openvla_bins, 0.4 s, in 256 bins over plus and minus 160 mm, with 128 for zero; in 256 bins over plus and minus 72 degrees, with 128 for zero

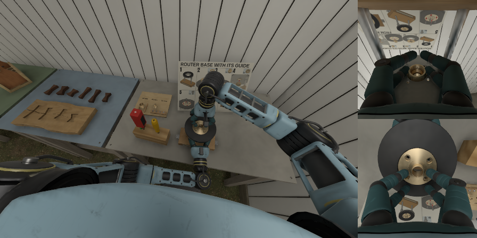R 104 13 565, 0 54 84, -100 -6 5, 31, tips 18 -24 130, 19 24 131, -19 23 131, -19 -23 131. L 102 63 602, 4 -89 45, -100 -4 2, 4, tips 19 12 127, 19 -8 126, -19 -24 130, -19 23 131. Base. Head 10 57. Camera 651, 0 -54 -84

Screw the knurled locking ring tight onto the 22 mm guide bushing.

129 128 127 128 128 128 56 129 130 129 128 127 128 128 127 128 128 129 128 128 128 128 128 128 128 21 128 137 132 128 116 134 128 117 134 128 140 134 128 128 128 128 128
